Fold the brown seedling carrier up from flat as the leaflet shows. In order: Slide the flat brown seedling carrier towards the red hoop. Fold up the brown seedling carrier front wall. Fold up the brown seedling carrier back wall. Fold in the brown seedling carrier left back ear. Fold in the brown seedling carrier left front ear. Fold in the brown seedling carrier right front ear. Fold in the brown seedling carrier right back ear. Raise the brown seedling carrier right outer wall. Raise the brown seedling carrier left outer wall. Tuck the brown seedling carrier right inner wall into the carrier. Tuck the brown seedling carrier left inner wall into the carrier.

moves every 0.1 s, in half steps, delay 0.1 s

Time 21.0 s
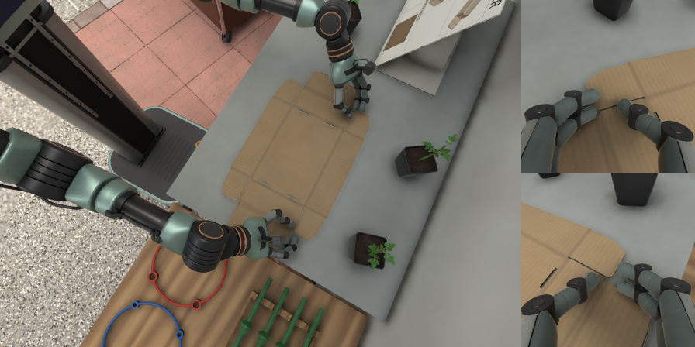C576 R515663254572568512508509401021t500480645i512518647m488518647e402618281 L561663337539572443424491436021t500519645i512482646m488480647e465615398

R442504492502490503500 L443506494501514502500m500503500
R460504495 L460506495
hold
Lm500502499
L495506499m500503499
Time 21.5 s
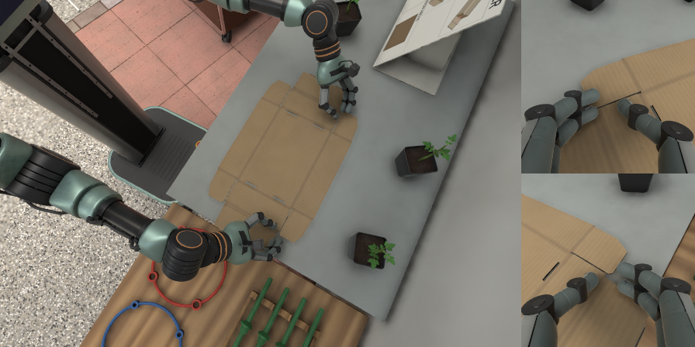C576 R506663253571568516513510401021t500480645i512518647m488518647e394621280 L553663336535573441420491441020t500519645i512482646m488481647e459618401

R493506500500498500500 L492506498498502501500
R477506497500496500500 L475506496498506501500
R458506495499494503500 L458506495499510503500
R445504493500492504500 L447506492499512503500
R442504492502490503500m500502500 L442506492499512503500
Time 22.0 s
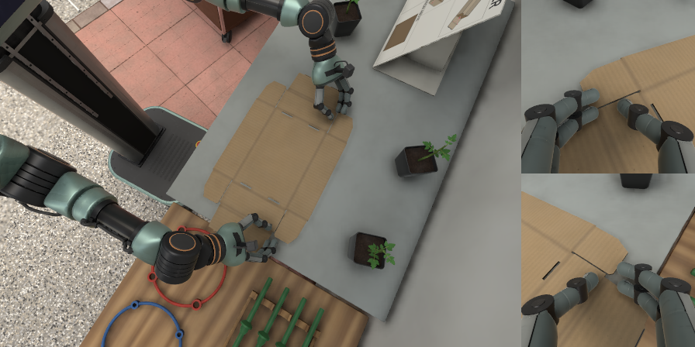C576 R502663252570569518516509402021t500480645i512518647m488518647e391622279 L548664335533572439417491445020t500519645i512482646m488482647e457619402

R444506491501490502500 L443506494501512502500
R442506492501490502500 L442506492501514502500
R440506493499490503500 L442504492499514503500
R439506491499490503500 L440504493499514503500
R442504492501490502500 L443504494499514503500
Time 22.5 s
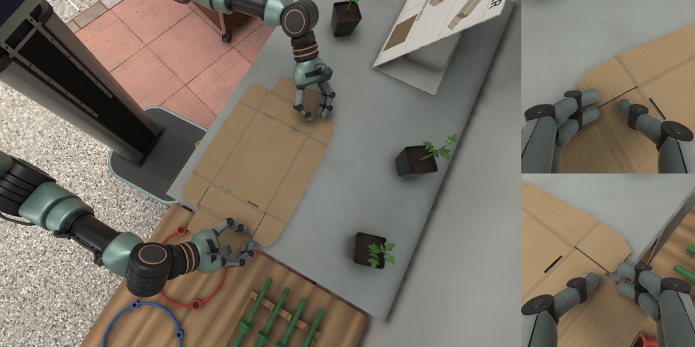C576 R489664250568569523523510403021t500480645i512518647m488518646e379624275 L536664333526572436412491454020t500519645i512482646m488482646e449622405

R442504492501490502500m500501501 L443504494498514501500
R443502494501490502500 L445504493498512501500
R448498493500492500500m500499500 L445504493499512503500m500501500
R449498492500492500500 L446504494501512502500
R452500493498492501500 L451504496501512502500
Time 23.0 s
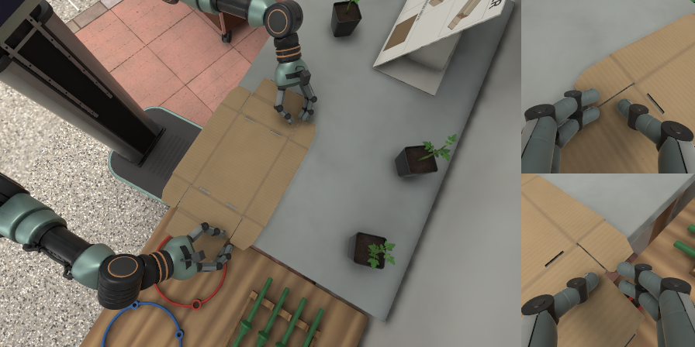C576 R474665248565570528531510405022t500480645i512518647m488520647e367624269 L522664331519572433407491464019t500519645i512482646m488483646e441624407

R472498495 L472504500499508503500
R495496496 L497502502
R510490494 L513498506m500500501
R515486494m500499500 L518490508
R511478496 L517482506m500498501
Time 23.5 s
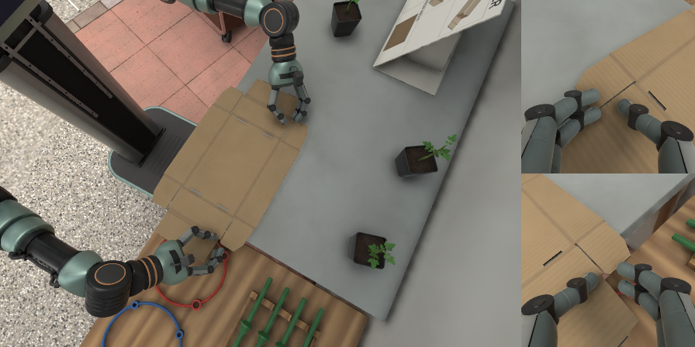C576 R470664246564571530533509406021t500480645i512518647m488519647e362623266 L518664331515572432406490469018t500519645i512482646m488485646e439625407

R505476497 L511476503m500499500
R501482497 L504482502
hold
hold
R499498503
hold
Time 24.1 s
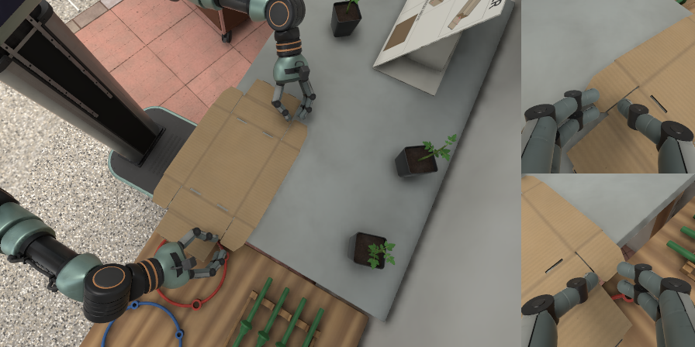C576 R472660245564571530533509406021t500480645i512518647m488518647e364623265 L521660332515572432406490469019t500519645i512482646m488483647e442624408

R498490501e502492499 L498490501e502492499
R498478501e503478498 L498478501e502480499
R498462501e503464498 L498462501e502464499
R498450501e502456496 L498450501e502456499
R498442501e501454495 L498444501e503454501
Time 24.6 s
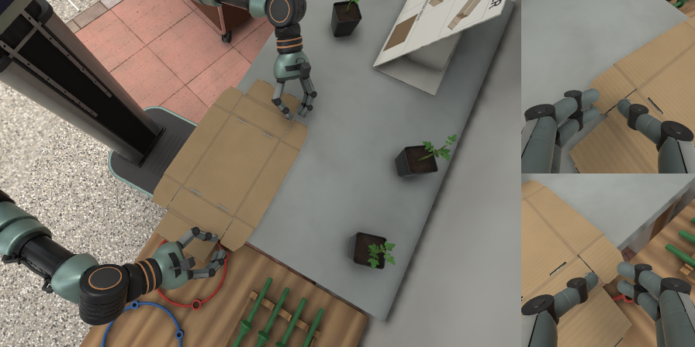C576 R472656246564571530533510406021t500480645i512518647m488518647e364619265 L521656332515572432406490469019t500519645i512482646m488483647e442620408

R498448501e502456496 L498448501e502456499
R498456501e503456498 L498454501e502456499
R498456501e503456498 L498454501e502456499
R498454501e503456498 L498454501e502456499
R498456501e503456498 L498458501e501458497
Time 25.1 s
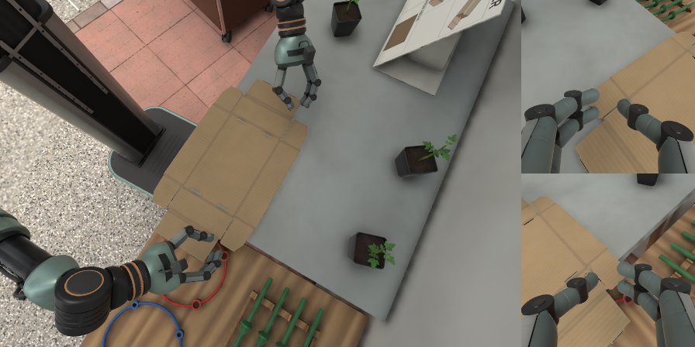C576 R472644246564571530533510406021t500480645i512518647m488518647e364607264 L521643332515572432406490469019t500519645i512482646m488483647e442609409

R498454501e503456498 L498456501e502456499
R498456501e503456498 L498458501e501458497
R498456501e503456498 L498454501e502456499
R498462501e503456501 L498462501e501458497
R498474501e504464502 L498474501e498464497
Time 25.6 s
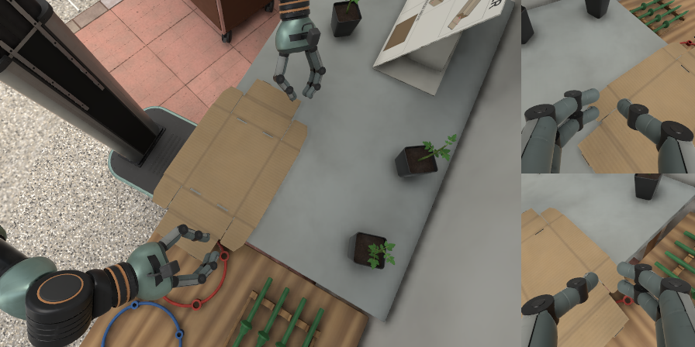C576 R472632245564571530533509406021t500480645i512518647m488518647e364596264 L521632332515572432406490469019t500519645i512482646m488483647e442597409

L498488501
hold
hold
hold
hold
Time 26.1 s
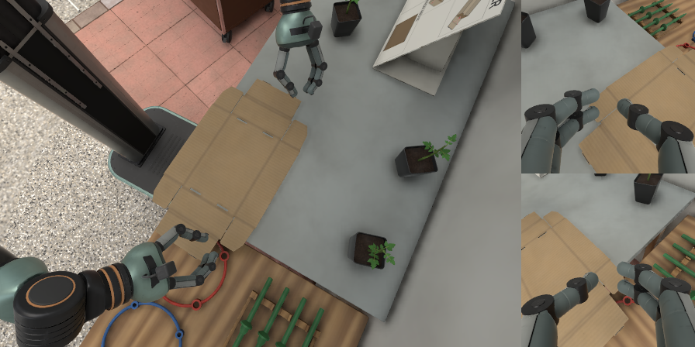C576 R472630245564571530533509406021t500480645i512518647m488518647e364592265 L521630332515572432406490469019t500519645i512482646m488483647e442593408

R486500524489488493500t500494500i500506500m500506500 L487500489497518490500t500506500i500494500m500494499
R474504547479476484500t500491500i500510500m500510500 L476506475494534482500t500514500i500486500m500485499
R462508573474472483500 L463512459492542479500t500519500i500481500m500480500
R457510585473472481500t500495500 L455516450493544481500
R450514596473472481500 L448520442493544481500t500509500
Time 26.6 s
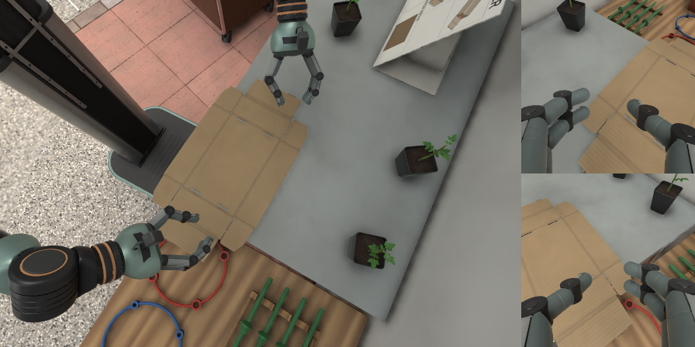C576 R467631256566569530547493412037t500472645i512526647m488526647e358593271 L516632325507568427400500491048t500533646i512469646m488468647e441594406

R450518596473472481500 L447522441492542479500
R451520595473472481500 L447526441492544479500
R454522592476472482500 L448530442493544481500
R455522586478474483500 L453530446494540482500
R457526585481476483500 L453532446494538482500
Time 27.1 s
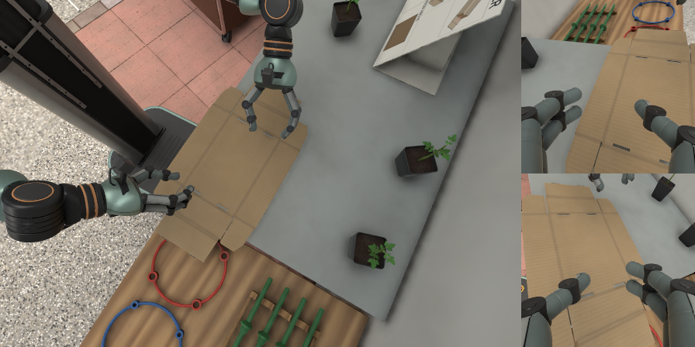C576 R455636280570565531563465431040t500471645i512528647m488528647e344593295 L503639310489564424406518529059t500539646i512463646m488462647e438594392

R457528585481478483500 L452538445494538482500
R457532585481478483500 L451542443494538482500
R459536577479478484500 L454546448494536482500
R466540566479478484500 L461546453494536482500
R477540544480480486500 L472546468494534482500
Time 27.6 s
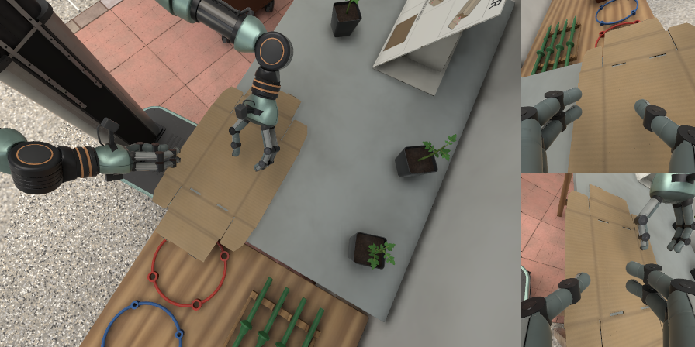C576 R445643299572560533568446450040t500471645i512528647m488528647e336586317 L492648297475563426422532553059t500539646i512463646m488462647e439592379

R486544527483482487500 L483544480495530484500
R493546511 L492542493497518490500
R497544502496496498500 L497536499
R497536499 L499530503
R498526501498500501500 L500520500
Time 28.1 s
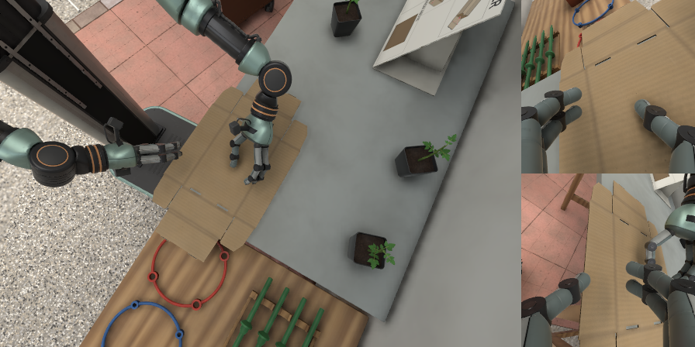C576 R442656305574558535568436465040t500471645i512528647m488528647e336586319 L487661292467563430438542567059t500539646i512463646m488462647e447588373

L499512503
R500502500498500501500
R502500499 Lt500503501
Lt500504501
Lt500505501
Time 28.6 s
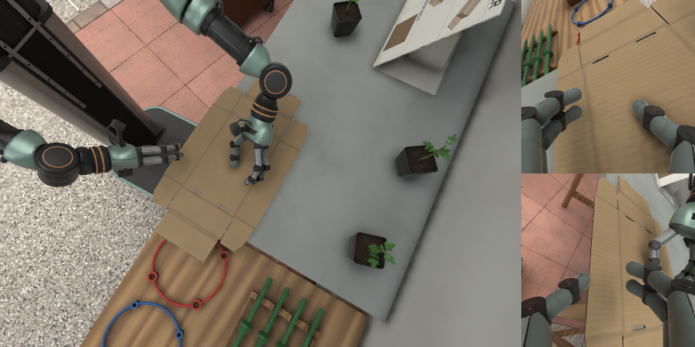C576 R442658305573559535568435465040t500471645i512528647m488528647e338586318 L487662292466563430438541567057t500536645i512463646m488462647e449587372

hold
Lt500506501
R503498501
Lt500507501
hold
Lt500507501
Lt500507501
R500508500 L499512503t500508501
R497520502497500502500 L498516501
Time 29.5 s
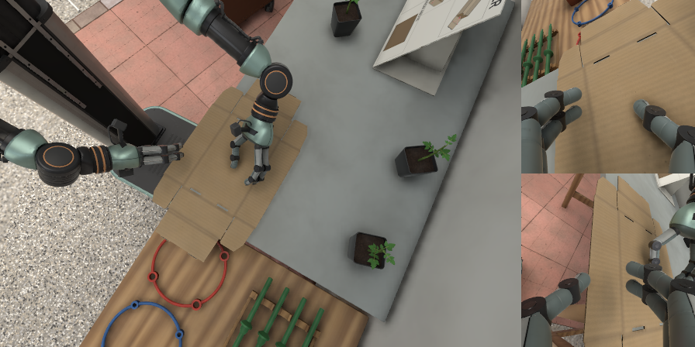C576 R442658306573559535568436465040t500471645i512528647m488528647e338587318 L487661292466563430437541567058t500538645i512463646m488462647e449587372

R498530501 L498518501t500508501
R505534497 L499520503
R514528492 Lt500509501
R521516488 L501520502
R524506486 L501522502500500496500
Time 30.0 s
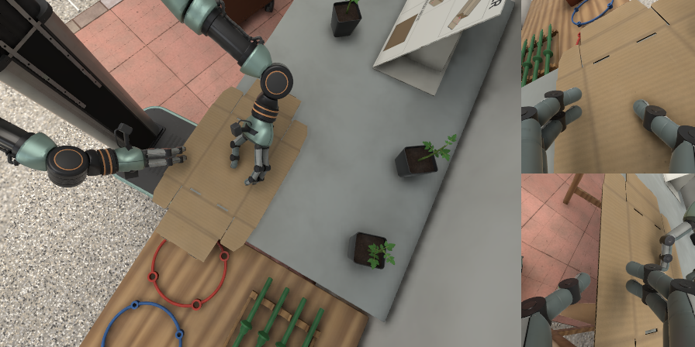C576 R443665305573560534569435466040t500471645i512528647m488528647e341588316 L487661292466563430437540567058t500537645i512463646m488462647e450587371

R524498486 Lt500510502
R519490489 L499522503
R513482490498500501500 Lt500511502
R510476494498498501500
R510474497498494501500 L499524503
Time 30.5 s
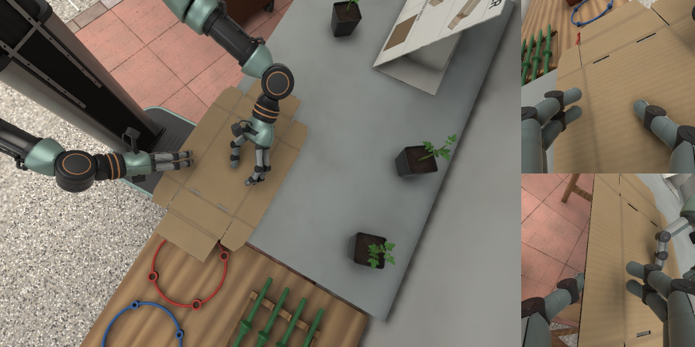C576 R447664303573560534569436467043t500468646i512528647m488528647e344590315 L487662292465563430437539567058t500537645i512463646m488462647e451586371

R511470496498492501500t500504500 Lt500512502
R514464492498492501500t500506499 Lt500512501
R520460491497492502500t500507499 L497524502t500513501
R525458488497492502500t500509499 L495524503
R532460484498492501500t500510498 L496526505t500513501
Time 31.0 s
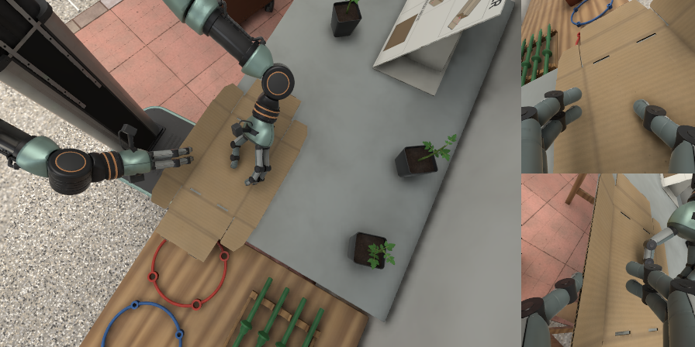C576 R449657302570562536571435473045t500466646i512528647m488528647e344590315 L488661292465563430437539567058t500538645i512463646m488462647e451586371

R539464480498490501500t500510498 L494526506t500514501
R548472475497490502500t500511498 L494526506
R552480470497492502500t500511498 L491526505
R552490470498494501500t500511497 L491526505
R550502471t500510497 L490526506
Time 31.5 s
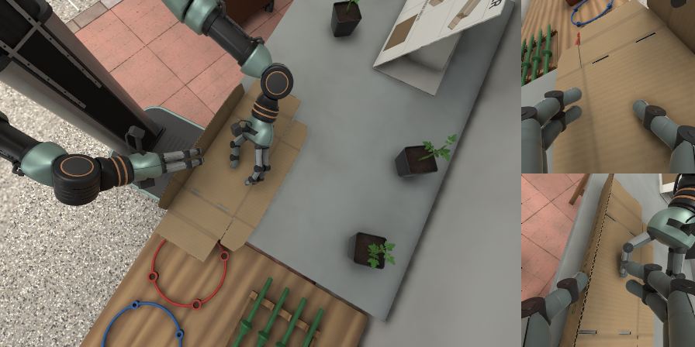C576 R458649298566564540574436480042t500469646i512528647m488528647e352593311 L487662292465563430437540567057t500536645i512463646m488462647e450586371

R543512475 L490526506t500516502
R535518477 L490524506
R523518484t500505499 L490524506t500518502
R515516489t500503500
R504506495t500501500 L493524504t500519501
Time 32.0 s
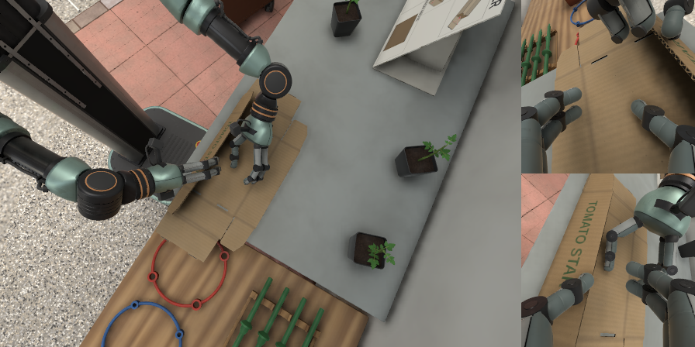C576 R467651293565564541575436481035t500476644i512528647m488528647e361595304 L487662293466563430438540567055t500535645i512463646m488462647e449587372

R490492503 L497522502t500520501
R478486513t500499501 L498522501
R465486520t500498501 L500520500t500520501
R467492519t500497501 L500520500
Rt500497501
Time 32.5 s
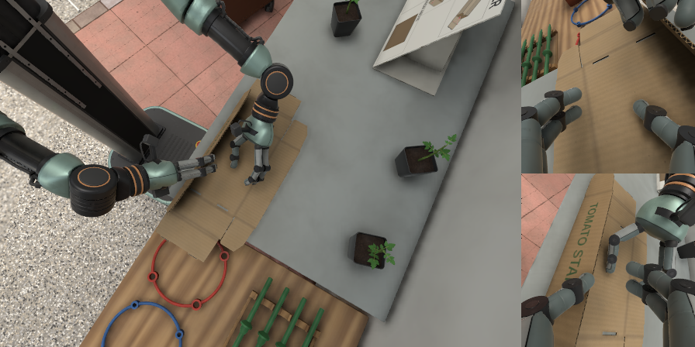C576 R463649295565564541574436481035t500476645i512528647m488528647e357595307 L487662292465563430437540567058t500538645i512463646m488462647e450587371

R497500502t500497501 L498522504
Rt500497501
Rt500497500 Lt500515501
Lt500514501
R490498503t500498500 L498508504
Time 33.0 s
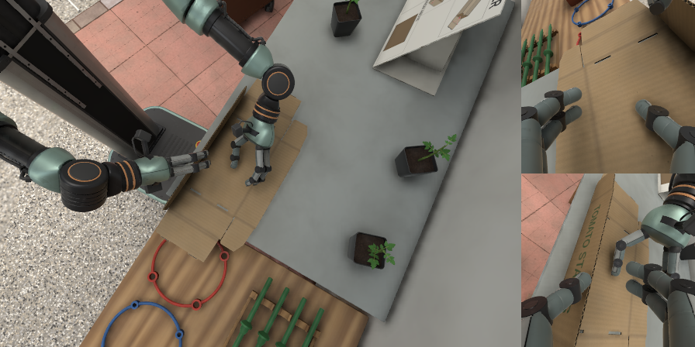C576 R461648296565564541574436481040t500471646i512528647m488528647e355594309 L488661292465563430437540567060t500540645i512463646m488462647e451586371

R470490515500502500500 L499484503t500513501
R463482519502504499500 L501462502501498497500
R476474514502504499500 L500446500501494502500t500506500
R497478502502504499500t500501500 L504448502506488506500t500492500
R510492494502504499500 L511458507511480515500t500488500
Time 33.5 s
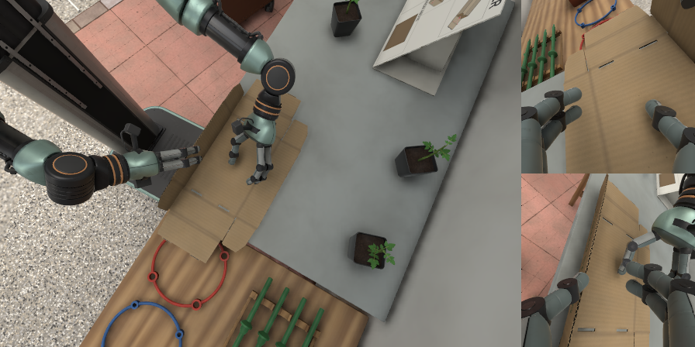C576 R456645299566563540574436479042t500469646i512528647m488528647e349592313 L489655292467564430436539566072t500552646i512463646m488462647e446589373

R510504494502504499500 L517472513516474519500
R496510500502504499500t500501500 L523476519517472520500t500494499
R480514509502504499500 L525478523517474520500
R472516516 L524480525517474520500
R472518519 L526482522517472520500
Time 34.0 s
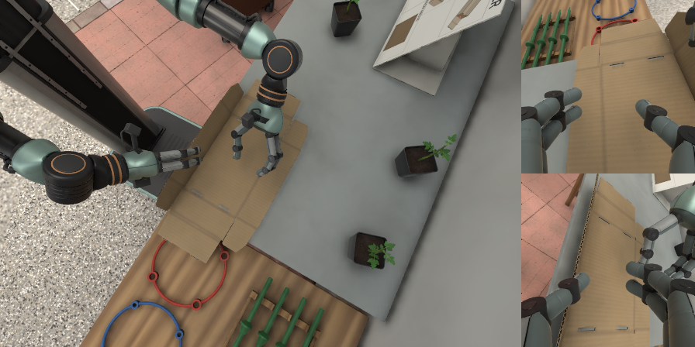C576 R456646298568562539573436476040t500471646i512528647m488528647e348591314 L493648295471568432419520555060t500540646i512463646m488462647e444590375

R473520518 L527486519518472522500
R478522513 L529490511517474520500
R480524509t500499500 L530496499515478517500
R483522507 L534502487511484512500
R488522507 L544508477
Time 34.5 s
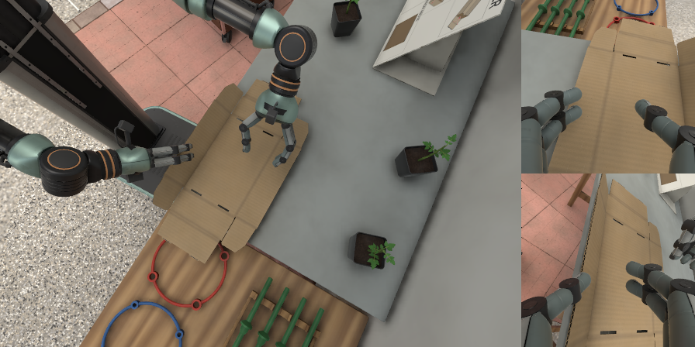C576 R450651302568562538572436475039t500472646i512528647m488528647e344590316 L501645299474572436407497535060t500539645i512463646m488462647e448589375

R491516505 L536516479
R495512503 L512522493
R497506502t500498500 L488524507
L478518513
L476512514
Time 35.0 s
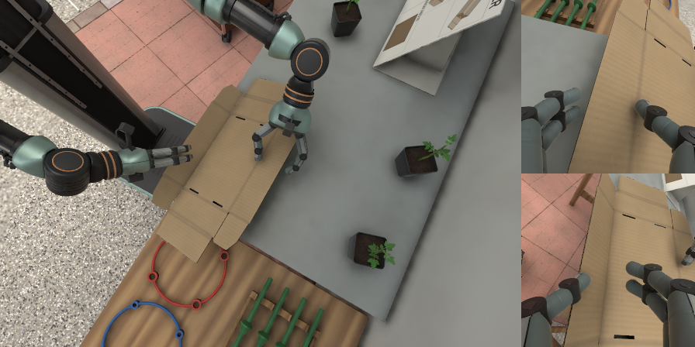C576 R448655303568562538573436475040t500471645i512528647m488528647e343589316 L507649296474573437406494532060t500539645i512463646m488462647e456584372

L479506512
L483504510
hold
hold
hold
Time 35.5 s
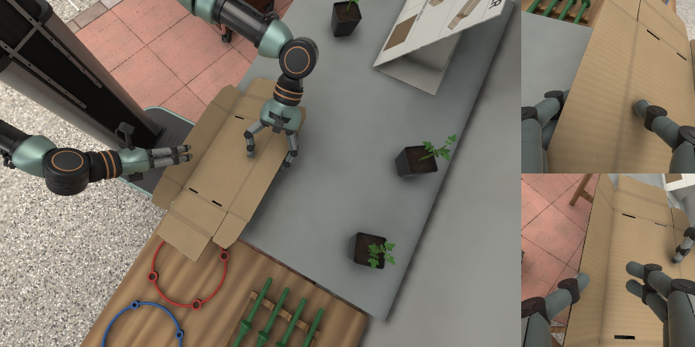C576 R448655303568562538573436475041t500470645i512528647m488528647e343589316 L503651298474573437405494532060t500539645i512463646m488462647e452587374

hold
Rt500500501
R497500502t500501500
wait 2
R498498501
hold
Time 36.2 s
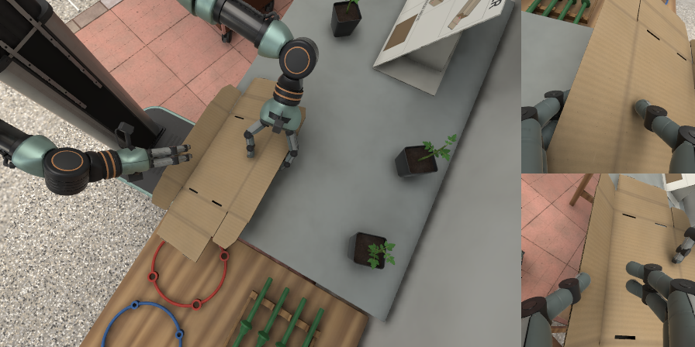C576 R448655303568562538573436475040t500471645i512528647m488528647e343589316 L503652298474573437406494532060t500539645i512463646m488462647e452587374

R500494500
R509474495497494499500
R517452490492486498500
R516448488487478494500
R508456491483470491500
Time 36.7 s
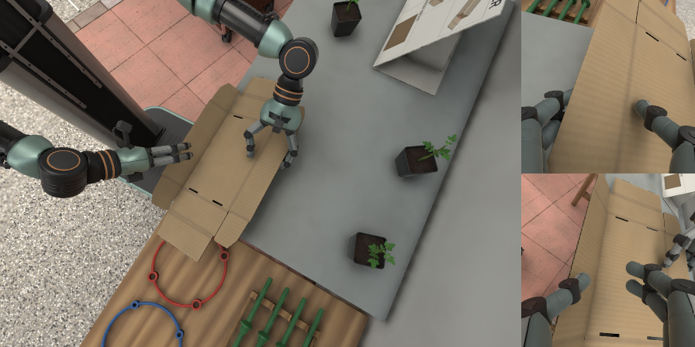C576 R449651302567563540573435480040t500471645i512528647m488528647e344590316 L502651298474573437406494532060t500539645i512463646m488462647e452587374

R505468493483468491500
R505474493483468491500
R510480494484466488500
R519484493484466488500
R536488491486466487500
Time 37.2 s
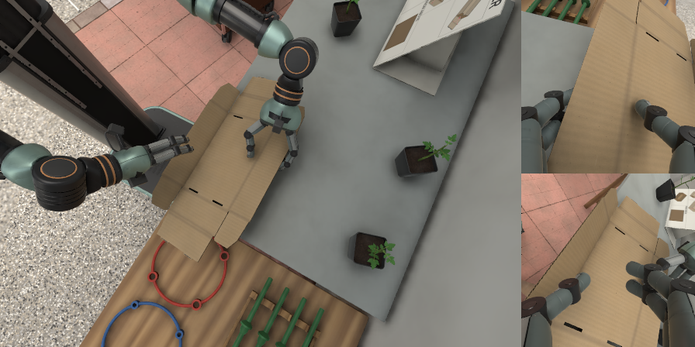C576 R452642300559564549567427513040t500471645i512528647m488528647e348592310 L503651298474573437405494532060t500539645i512463646m488462647e452587374

R550490490485468486500 L498498501
R557492490486468485500
R559498491488470486500
R560516488490474487500
R558534489491478489500
